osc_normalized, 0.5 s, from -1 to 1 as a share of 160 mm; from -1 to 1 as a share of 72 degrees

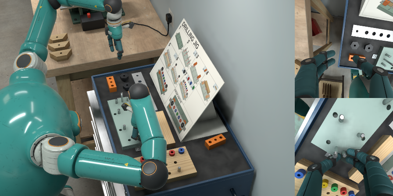R 390 -142 42, 7 9 -99, 82 56 11, 12, tips 0 -15 145, 12 16 147, -12 12 146. L 434 269 127, 1 0 -100, 0 -100 0, 43, tips 0 31 145, 12 -29 147, -12 -29 147. Base. Camera 9 -1226 1313, 25 68 -69, 93 -36 -2

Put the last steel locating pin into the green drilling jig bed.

[0.000, 0.000, 0.147, 0.000, 0.000, 0.000, 0.78, 0.000, 0.000, 0.000, 0.000, 0.000, 0.000, 0.000, 0.008, 0.001, 0.000, 0.000, 0.000, 0.000, 0.000, 0.000, 0.31, 0.000, 0.000, 0.000, 0.000, 0.000, 0.000, 0.000, 0.000, 0.000, 0.000, 0.000, 0.000]
